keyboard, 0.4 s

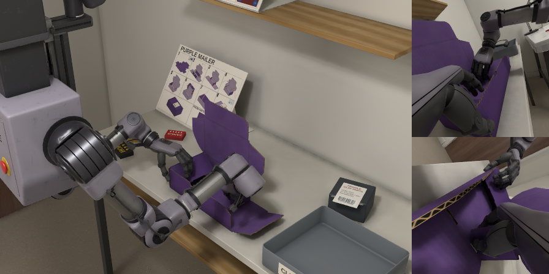R 86 1094 1486, 29 88 37, -68 -9 73, 6, tips 16 44 123, 21 58 124, 5 73 122, -13 70 122, -33 72 109. L -113 1052 1578, 29 90 -32, -90 37 24, 58, tips 15 -11 125, 24 -84 126, 5 -84 126, -14 -84 122, -36 -86 109. Base. Camera 1872, -1 50 87, 100 2 0

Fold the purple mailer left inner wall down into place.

R> x6 L> a8 f4 w13 i2 e12 l4 z8 thumb -1 2 -1 little -1 -2 0
